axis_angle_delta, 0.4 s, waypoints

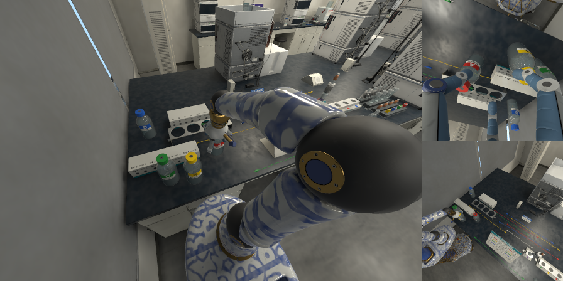R 406 -38 311, 26 -1 -97, 17 98 4, 81, tips 0 -49 147, 42 24 147, -42 24 147. Base. Camera 13 124 797, 62 -23 -75, -35 -94 0

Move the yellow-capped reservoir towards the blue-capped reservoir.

position: 0.0 0.0 0.0; rotation: 0.56 -0.80 0.22 0.1; gripper: 8.1; thumb: 0.0 0.0 0.0; index: 0.0 0.0 0.0; middle: 0.0 0.0 0.0
base: 0.2 2.0 0.0
